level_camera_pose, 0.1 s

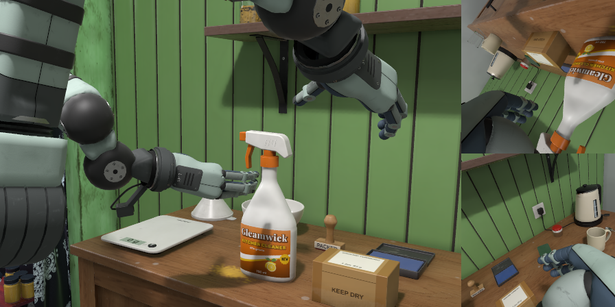R 129 24 527, -12 49 86, 98 19 2, 81, tips 13 -10 103, 18 89 104, 3 90 105, -11 90 102. L -10 149 749, 44 0 90, -86 -28 43, 81, tips 12 11 103, 18 -90 104, 4 -90 105, -10 -90 103. Camera 350, 0 15 99, 100 -1 0
R532506382488549586598519502081t500500500i500500500m500500500r500500500 L498537437544500590414472543081t500500500i500500500m500500500r500500500

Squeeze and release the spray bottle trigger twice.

done
